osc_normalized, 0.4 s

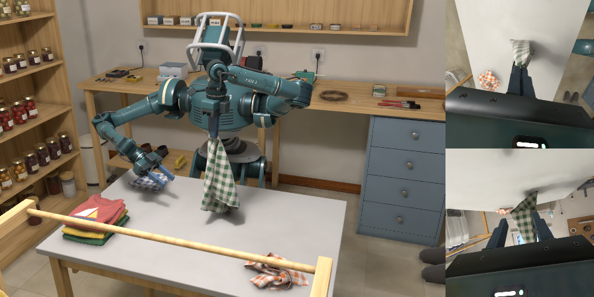R 434 -75 914, 17 86 -48, -98 19 -2, 49. L 459 129 1136, 8 -5 -100, -98 17 -8, 3. Base. Camera 1664 582 1661, -86 -30 -41, -32 95 -2

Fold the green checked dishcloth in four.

[-0.126, 0.224, -0.006, 0.050, -0.011, -0.319, 0.11, 0.000, 0.000, 0.000, 0.000, 0.000, 0.000, 0.91, 0.000, 0.000, 0.000]
